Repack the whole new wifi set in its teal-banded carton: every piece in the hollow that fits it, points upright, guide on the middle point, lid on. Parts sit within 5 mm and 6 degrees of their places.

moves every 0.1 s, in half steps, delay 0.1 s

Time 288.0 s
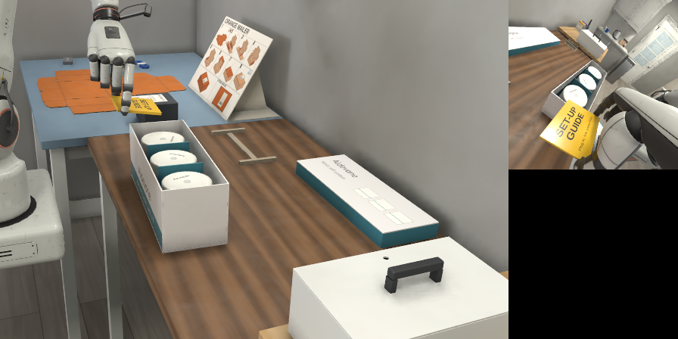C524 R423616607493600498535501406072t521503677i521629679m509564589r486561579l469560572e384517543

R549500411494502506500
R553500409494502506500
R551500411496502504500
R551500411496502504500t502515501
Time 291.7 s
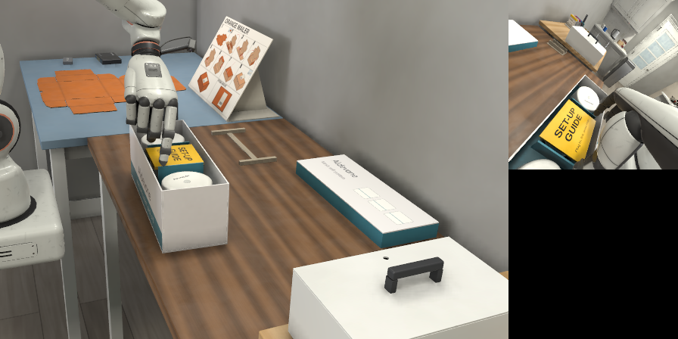C524 R451625557491600496533499405079t522498677i521634678m509563591r486561580l469560572e383511520

Rt500499500m500498511r500498506l501498505
Rm500500508r500496506l501498507
Rm500501506r500497505l501499506
hold
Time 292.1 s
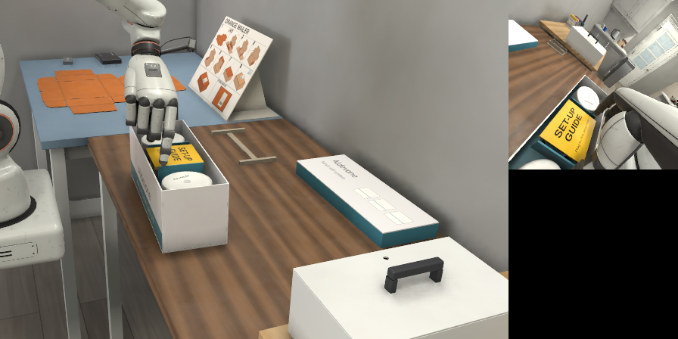C524 R451625557491600496533499405080t521497677i521635678m509562603r486556589l470556581e383511520

Rr500500503
Rr500501502l500499501
R500496498r500501502
R500482498500500498500
R500464498m500500501
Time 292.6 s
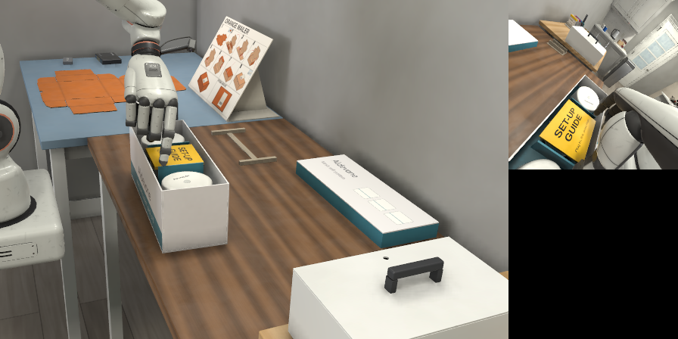C524 R451624557491600496533499405080t521497677i521635678m509562605r486556593l470555584e382511519

R498450498
R500448498
R500466500
hold
